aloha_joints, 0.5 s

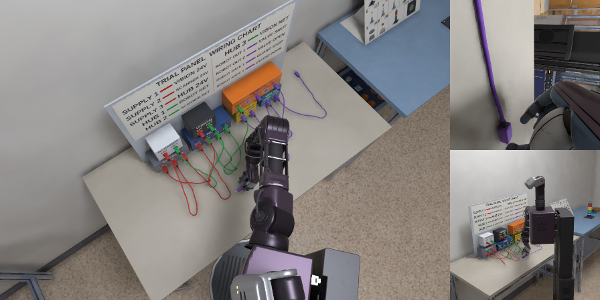R joints 43 82 -124 75 -1 66 -51, 172 -374 31, 53 53 -66, -70 71 0, 17, tips 13 19 104, 13 60 105, 5 36 62, -8 34 56, -18 33 50. Torso joints 800. Base. Camera 153 3 1322, 9 -37 -92, -98 -22 -1
[0.756, 1.427, -2.161, 1.316, -0.025, 1.157, -0.882, 0.21, 0.013, 0.019, 0.104, 0.013, 0.060, 0.105, 0.005, 0.036, 0.062, -0.008, 0.034, 0.056, -0.018, 0.033, 0.050, 0.800, 0.000, 0.000, 0.000]

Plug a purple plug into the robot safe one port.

[0.714, 1.361, -2.153, 1.266, 0.028, 1.140, -0.903, 0.21, 0.013, 0.019, 0.104, 0.013, 0.059, 0.105, 0.005, 0.036, 0.062, -0.008, 0.034, 0.055, -0.018, 0.033, 0.049, 0.800, 0.000, 0.000, 0.000]
